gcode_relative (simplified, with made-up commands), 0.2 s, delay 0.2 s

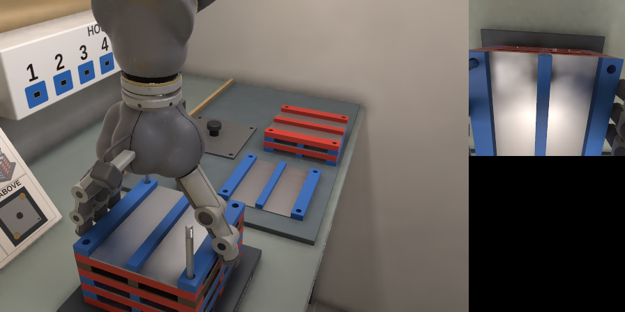R 563 257 120, 4 1 -100, 97 25 4, 152, tips 0 -99 172, 30 85 178, 0 84 178, -30 84 178. Base. Camera 270 530 462, 47 -72 -51, -82 -57 4

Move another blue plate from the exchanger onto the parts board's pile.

G91 G1 X0.0 Y0.0 Z0.0 A0.0 B0.0 C0.0 S141.1
M100 (thumb) 0.0 17.2 3.2
M100 (index) 0.0 -12.6 2.2
M100 (middle) 0.0 -13.0 2.0
M100 (ring) 0.0 -12.7 1.3
